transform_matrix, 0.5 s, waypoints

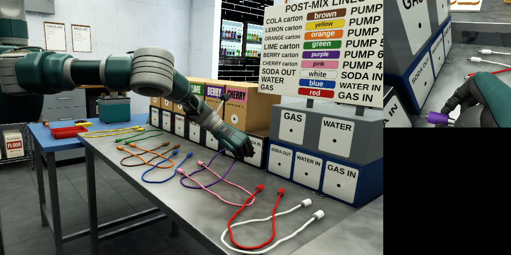R 702 -326 897, 64 4 -77, 6 -100 0, 4, tips 16 33 124, 16 59 126, 7 45 63, -10 42 56, -22 42 51. Base. Camera 57 -993 1195, 51 83 -23, 85 -52 3
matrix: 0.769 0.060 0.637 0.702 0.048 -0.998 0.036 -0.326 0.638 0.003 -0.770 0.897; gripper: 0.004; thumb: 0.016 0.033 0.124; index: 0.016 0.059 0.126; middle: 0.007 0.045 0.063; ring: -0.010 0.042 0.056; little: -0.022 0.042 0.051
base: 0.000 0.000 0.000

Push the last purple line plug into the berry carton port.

matrix: 0.771 0.050 0.634 0.669 0.039 -0.999 0.032 -0.229 0.635 0.000 -0.772 0.963; gripper: 0.000; thumb: 0.019 0.059 0.114; index: 0.020 0.034 0.114; middle: 0.007 0.044 0.063; ring: -0.010 0.043 0.056; little: -0.021 0.041 0.051
base: 0.000 0.000 0.001
